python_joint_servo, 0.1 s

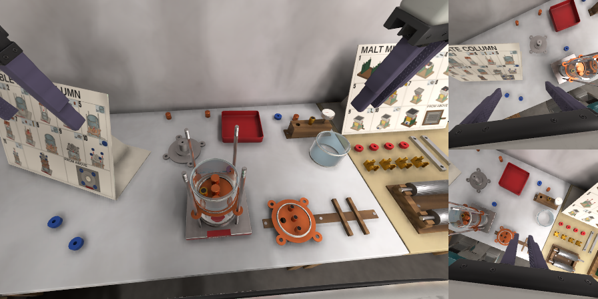R joints 139 60 -112 112 115 -95 34, 403 -278 319, 13 3 -99, 26 -96 0, 24. L joints 143 59 -117 112 116 -93 33, 403 280 319, 13 -4 -99, -26 -97 0, 120. Torso joints 379. Base. Head -4 51. Camera 146 -4 522, 63 -5 -78, -7 -100 0
right.servo_j([2.426, 1.052, -1.954, 1.954, 2.005, -1.653, 0.595])
right.gripper.move(0.024)
left.servo_j([2.501, 1.036, -2.046, 1.954, 2.033, -1.617, 0.582])
left.gripper.move(0.120)
torso.move(0.379)
base.move(0.000, 0.000, 0.000)
head.move(-0.071, 0.890)

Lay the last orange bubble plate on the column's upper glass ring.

right.servo_j([2.426, 1.056, -1.954, 1.954, 2.004, -1.654, 0.593])
left.servo_j([2.498, 1.029, -2.045, 1.952, 2.033, -1.614, 0.585])
base.move(0.000, 0.000, -0.071)
